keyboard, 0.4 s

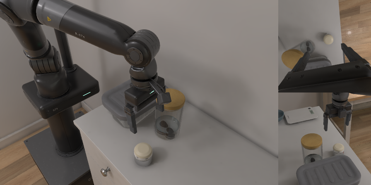R 26 463 442, 9 100 -4, -71 3 -71, 107. Camera 664, 0 64 77, 100 0 0

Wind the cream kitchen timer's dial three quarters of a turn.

> a8 f75 s8 i2 e2 j4 x25
